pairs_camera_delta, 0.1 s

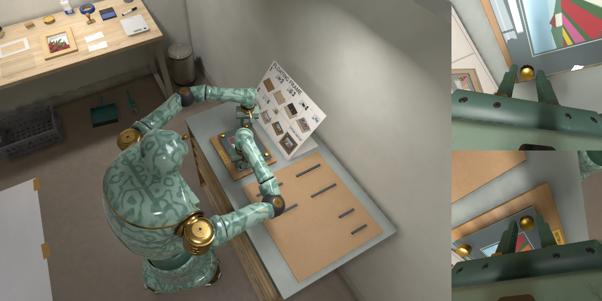R 74 67 1313, 0 56 83, -97 21 -14, 34. L 110 -135 1444, 3 54 84, -100 0 4, 34. Base. Camera 1201, -2 -54 -84

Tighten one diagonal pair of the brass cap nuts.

R: position x=-1 y=+1 z=+0 rotation rx=+0.3 ry=-3.0 rz=-4.6 grip=-34 | L: position x=-1 y=-1 z=+0 rotation rx=-0.7 ry=-2.7 rz=-4.8 grip=-34 | base forward=+0 left=+0 turn_left=+0.0
